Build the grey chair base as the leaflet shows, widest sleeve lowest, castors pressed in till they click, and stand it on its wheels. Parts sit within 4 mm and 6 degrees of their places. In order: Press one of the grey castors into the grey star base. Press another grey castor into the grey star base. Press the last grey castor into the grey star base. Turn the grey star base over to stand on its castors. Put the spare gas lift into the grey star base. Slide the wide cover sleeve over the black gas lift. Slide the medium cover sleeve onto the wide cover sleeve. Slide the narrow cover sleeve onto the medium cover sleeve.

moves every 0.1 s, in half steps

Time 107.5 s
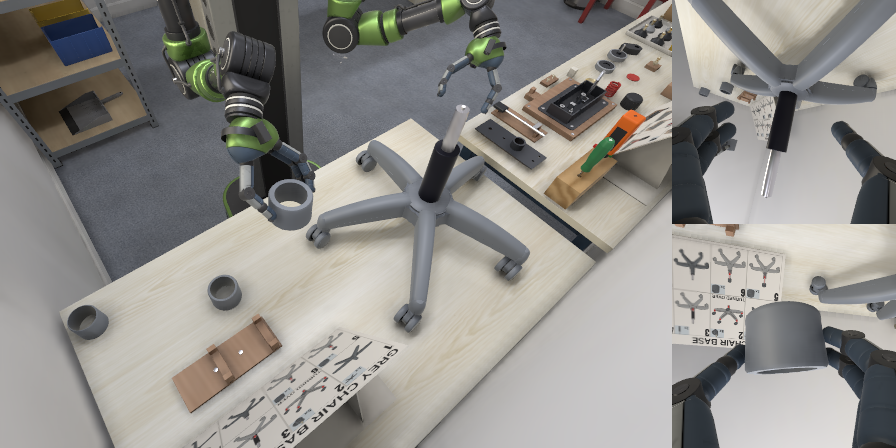C556 R489625354550570450563510577070t500457645i512544646m488544646e427636452 L587643445462564433591514462095t500557646i512444647m488445647e514636509

R637404576502482493500
R639406577503482492500
R637406576505482493500
R639408577506480492500
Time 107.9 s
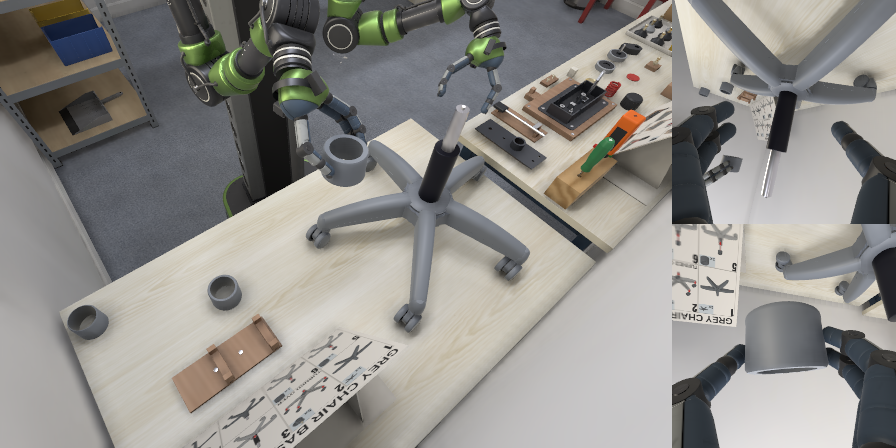C556 R511610366557569456555507583070t500457645i512544646m488544646e440633444 L587643445462564433591514462095t500557646i512444647m488445647e514636509

R637410576508480491500
R637420578508480491500
R636430577506482492500
R636450577505482493500
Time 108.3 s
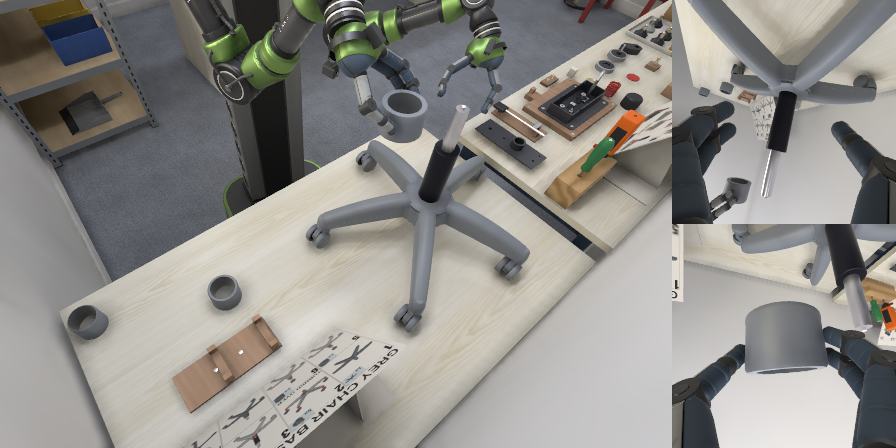C556 R534597379565568465546502589070t500457645i512544646m488544646e458626440 L587643445462564433591514462095t500557646i512444647m488445647e514636509

R632468575503484497500
R622488570501486499500
R607500563501490499500
R584516549
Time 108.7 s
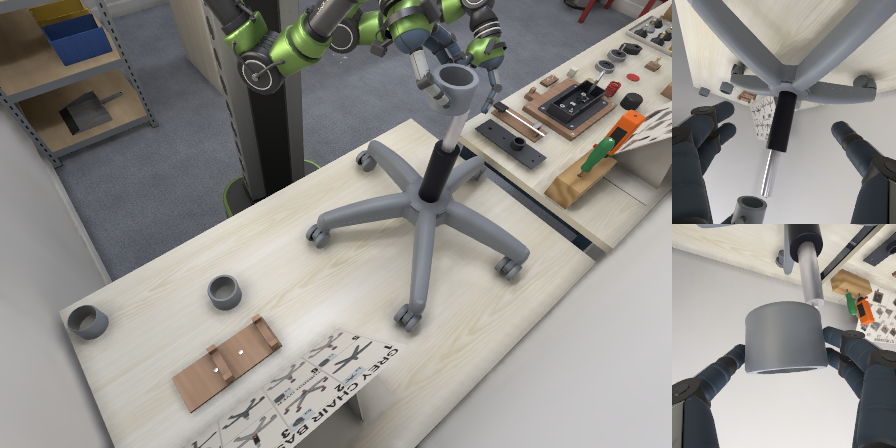C556 R555594390568568471539500592070t500457645i512544646m488544646e470620442 L587643445462564433591514462095t500557646i512444647m488445647e514636509

R559526536
R536542522
R516552512
R505566506
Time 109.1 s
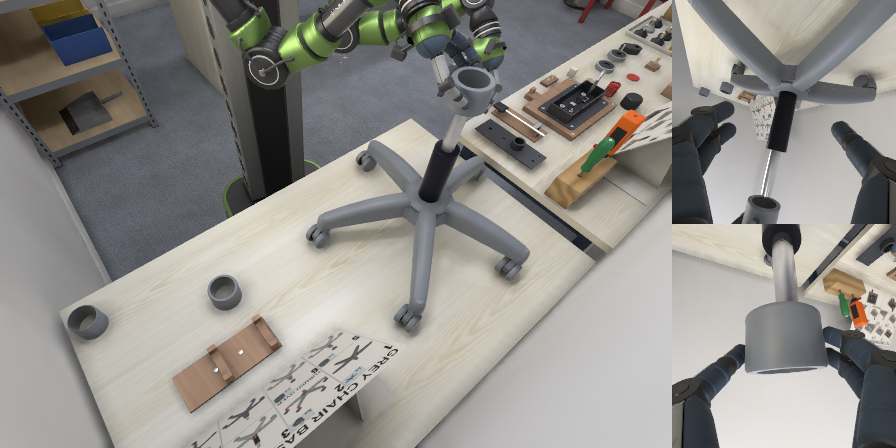C556 R564600395568567472538500592070t500457645i512544646m488544646e471620445 L587643445462564433591514462095t500557646i512444647m488445647e514636509

R500578503
R497588503
R496592501
R496588501
